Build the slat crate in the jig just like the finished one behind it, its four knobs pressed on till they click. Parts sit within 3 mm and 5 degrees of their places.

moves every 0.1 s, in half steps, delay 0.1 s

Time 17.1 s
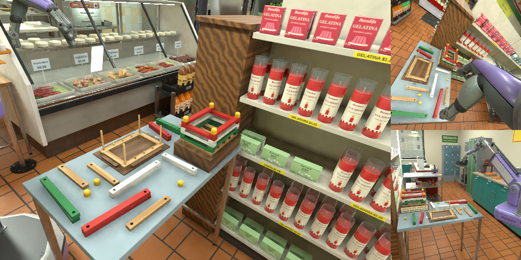C531 R417536401500600500585500553093t515490622i521603619m504605623r487605619l472602598e377501388

B486554470
B487550473
B488546476
B489542477
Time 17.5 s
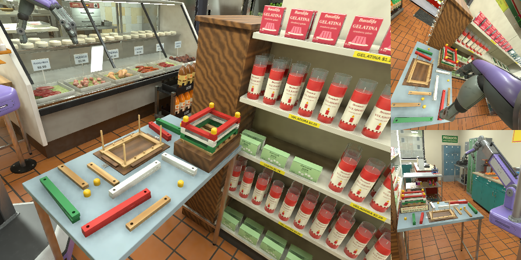C531 R414536412500600500589500546093t515490622i521603619m504605623r487605619l472602598e373501403

B490538479
B491533482
B492528485
B493524487
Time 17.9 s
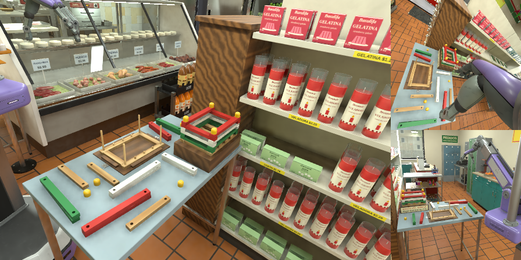C531 R412536420500600500592500540093t515490622i521603619m504605623r487605619l472602598e371501416

B495519490
B496514492
B498509495
hold
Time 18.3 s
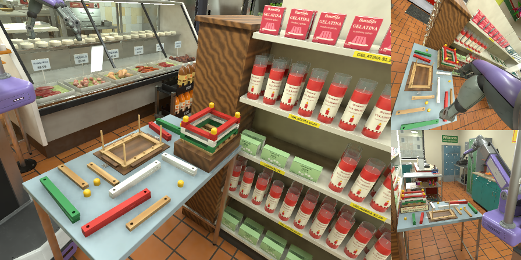C531 R411536423500600500593500538093t515490622i521603619m504605623r487605619l472602598e370501419

hold
hold
hold
hold
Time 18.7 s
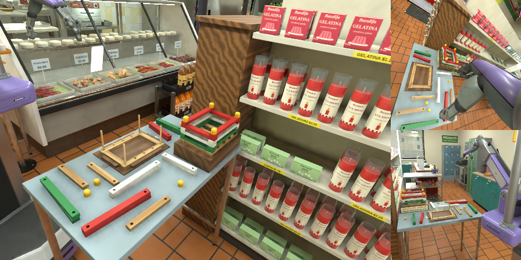C531 R411536424500600500593500538093t515490622i521603619m504605623r487605619l472602598e370501420

hold
Ri501500500r500493502l500499501
Ri502500500m501500500r500469502l501484506
Rm502500500r502440484l505455503
Rm502500500r503438461l508440484
Ri501500500r501460458l507453470
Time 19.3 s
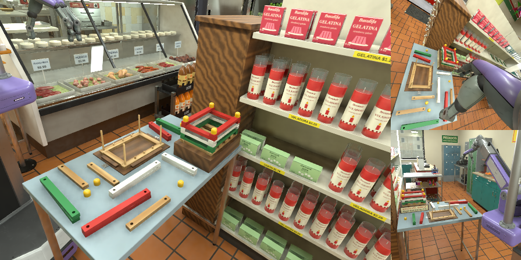C531 R411536424500600500593500538093t515490622i523603619m505605623r489571620l473581605e370501420

Rr501488478l505477474
Rr501498492l503492485
Rr501499496l503497493
R504510509500498500500t500504500i500497501m500497500l502499495
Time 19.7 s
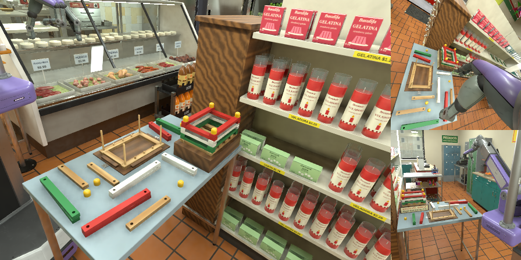C531 R411536424500600500593500538093t515490622i524603619m506605623r491532582l480534576e370501420

R517528526500496500500t500507500i500494502m500493500
R532550549500492500500t500510500i500492503m500490500
R544568564500490500500t500510500i500492502m500489500
R549580575500490500500t500511500i500491502m500489500
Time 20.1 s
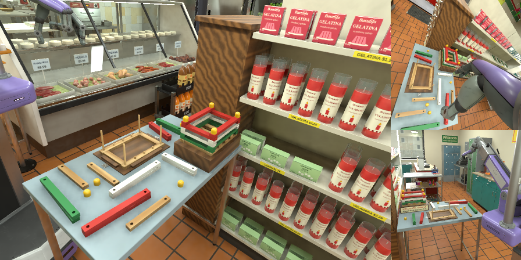C531 R414541428500600500592500540086t515497622i524598621m506598623r491531578l481533571e373505424

R552582578501488498500t500511500i500490501m500489500
R551582580501488498500t500510500i500490501m500489500
R551584580501488498500t500507500i500490500m500489500
R551584580501488498500t500506500i500490500m500489500
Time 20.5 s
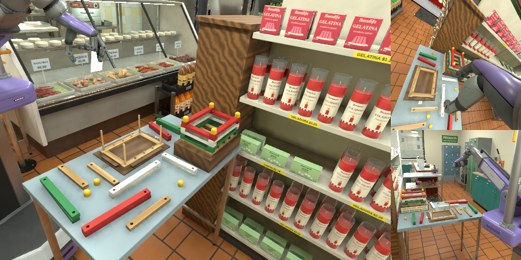C531 R424557443499600500588501547059t515510622i524585623m506584623r491531578l481533571e381519434

R552584578501488498500t500505500i500489500m500495500
R552582578501488498500t500506500i500496500m500495500
R553582577501490498500t500507500i500496500
R553584579501488498500t500500499i500496499m500497499r500500499l501500499
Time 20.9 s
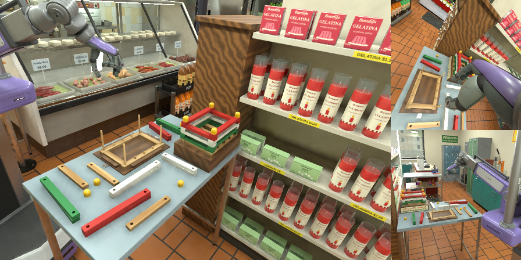C531 R434573458499600500584501554041t515518622i524574623m506575623r491531578l481533571e391532446

R552582578501488498500t501514496i499488498m500489497r500499497l501499497
R552584578501488498500t500501500i500499500m500499500r500500499l501500500
R552582578501490498500t500502500i500502500m500500501
R552582578501488498500t499497502i500505501m500505502r500501501
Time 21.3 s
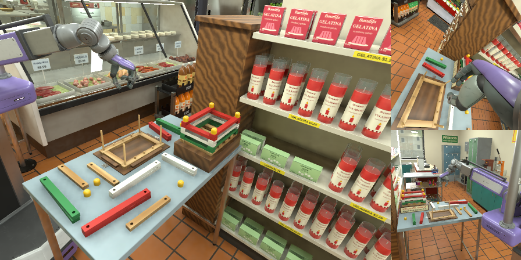C531 R445589473499600500580501560024t516527620i523566622m506567621r491531577l482532569e401545457

R552582578501488498500
R553582577501488498500m500502500
R553582577501488498500
R553584579501488498500
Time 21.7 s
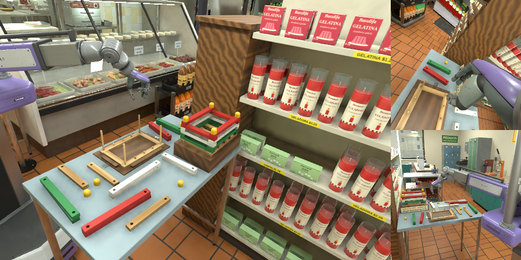C531 R455605488499600499575501566032t515524622i523571623m506571623r492532578l482532570e412558468

R552582578501488498500
R553584579501488498500
R553582577501488498500
R554584578501488498500
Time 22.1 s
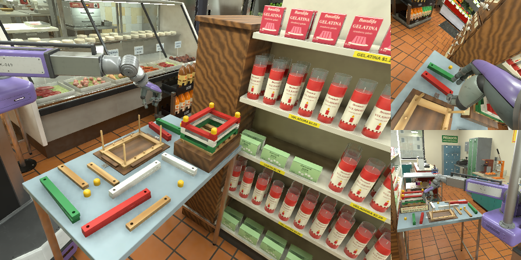C531 R465622504499600499569501572033t515524622i523571623m506572623r492532578l482532571e423572480

R552582578501490498500
R552582578501490498500
R551580576501488498500
R548570569503490499500
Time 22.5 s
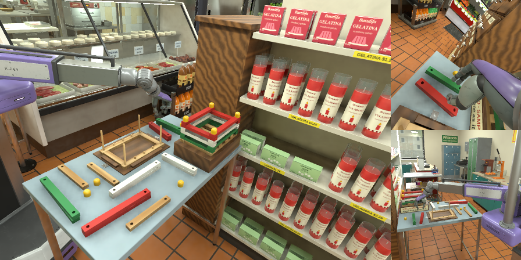C531 R475638519500600499564501577033t515524622i523571623m506572623r492532578l482532571e435586492

R540556555501492498500
R526538538
R511518518501496498500
hold
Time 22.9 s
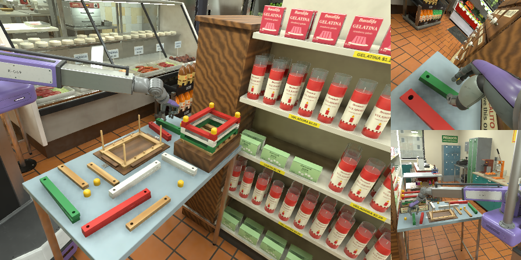C531 R483650530500600499559501581033t515524622i523571623m506572623r492532578l482532571e445596501

hold
R499496497
hold
hold
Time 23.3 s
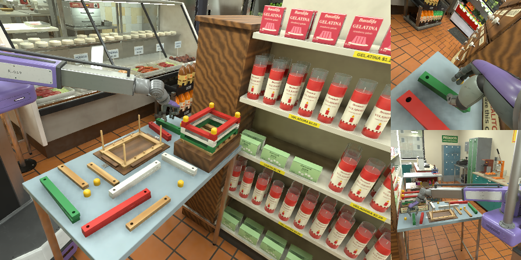C531 R483651531500600500558500581033t515524622i523571623m506572623r492532578l482532571e445597501

hold
R499496497
hold
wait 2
R497516498
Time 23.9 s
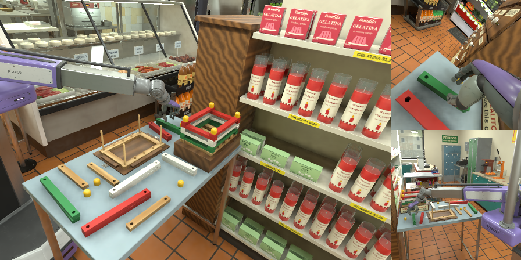C531 R484651530500600500558500581033t515524622i523571623m506572623r492532578l482532571e446597501

R495536497500502500500
R495546497
R497536498
R497520501
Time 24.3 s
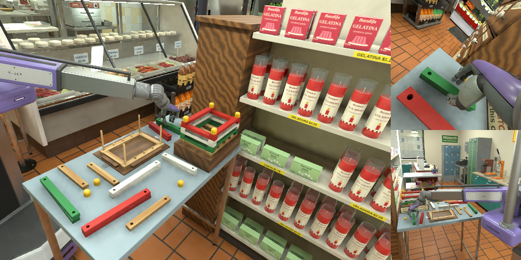C531 R483657530500600500559500581033t515524622i523571623m506572623r492532578l482532571e445602501

R497506501
hold
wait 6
Rt500505500i500497500m500496500
Rt500506500i500495500m500495500
